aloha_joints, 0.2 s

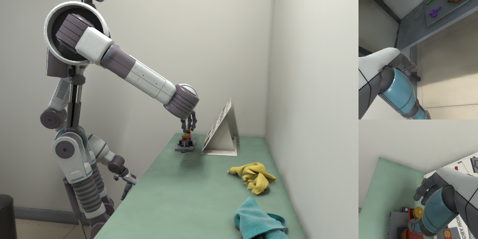R joints 64 8 -86 93 32 -62 43, 545 290 873, 0 0 -100, 68 73 0, 46, tips 22 25 153, 34 92 155, 9 91 154. L joints -25 13 -5 88 -19 -23 26, 217 303 445, -6 16 -99, -100 -1 6, 119, tips 22 14 152, 30 -130 154, 6 -130 154. Torso joints 564. Camera 182 -1447 1281, 17 97 -20, 98 -18 0
[-0.441, 0.225, -0.091, 1.530, -0.326, -0.403, 0.462, 1.00, 0.022, 0.014, 0.152, 0.030, -0.130, 0.154, 0.006, -0.130, 0.154, 1.116, 0.144, -1.503, 1.631, 0.562, -1.078, 0.746, 0.38, 0.022, 0.025, 0.153, 0.034, 0.092, 0.155, 0.009, 0.091, 0.154, 0.564]

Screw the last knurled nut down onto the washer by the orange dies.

[-0.441, 0.226, -0.091, 1.529, -0.325, -0.402, 0.462, 1.00, 0.022, 0.014, 0.152, 0.030, -0.130, 0.154, 0.006, -0.130, 0.154, 1.116, 0.153, -1.502, 1.633, 0.573, -1.075, 0.738, 0.39, 0.022, 0.025, 0.153, 0.034, 0.092, 0.154, 0.009, 0.091, 0.154, 0.564]
